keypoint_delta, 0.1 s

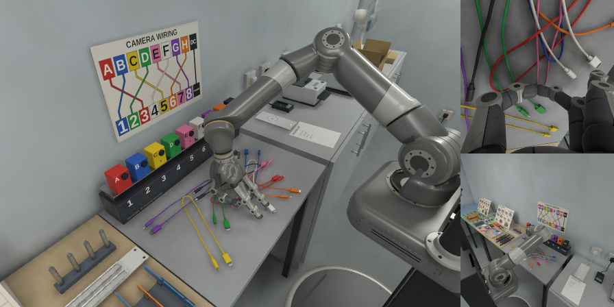R 14 688 636, 16 98 -15, 88 -21 -42, 0, tips 0 -11 159, 30 107 171, 0 7 161, -30 107 171. Base. Camera 1558, 0 60 80, 100 -1 0

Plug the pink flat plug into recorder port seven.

R500500500t500509494i500502499m500483489r500502499 B500500500
